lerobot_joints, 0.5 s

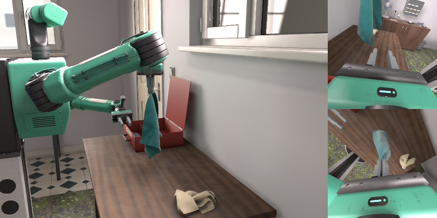R joints 115 30 -95 108 112 -91 18, 504 -79 393, 0 0 -100, 86 -52 1, 2. L joints 19 60 -41 120 130 -45 -79, 426 135 187, 1 -98 -21, -100 -1 0, 31. Torso joints 685. Base. Camera 130 -1332 618, 32 92 -23, 94 -33 -2
{"right_j1.pos": 114.6, "right_j2.pos": 30.2, "right_j3.pos": -95.2, "right_j4.pos": 107.6, "right_j5.pos": 111.9, "right_j6.pos": -90.8, "right_j7.pos": 17.5, "right_grip.pos": 2, "left_j1.pos": 18.6, "left_j2.pos": 60.3, "left_j3.pos": -40.7, "left_j4.pos": 120.1, "left_j5.pos": 129.9, "left_j6.pos": -44.8, "left_j7.pos": -79.1, "left_grip.pos": 28, "t1.pos": 685.3, "forward.pos": 0.0, "left.pos": 0.0, "turn_left.pos": 0.0}

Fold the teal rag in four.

{"right_j1.pos": 115.4, "right_j2.pos": 30.6, "right_j3.pos": -91.0, "right_j4.pos": 114.3, "right_j5.pos": 114.6, "right_j6.pos": -91.8, "right_j7.pos": 6.2, "right_grip.pos": 0, "left_j1.pos": 18.6, "left_j2.pos": 60.2, "left_j3.pos": -40.8, "left_j4.pos": 120.1, "left_j5.pos": 129.9, "left_j6.pos": -44.8, "left_j7.pos": -79.1, "left_grip.pos": 28, "t1.pos": 685.6, "forward.pos": -0.2, "left.pos": 0.2, "turn_left.pos": 0.0}
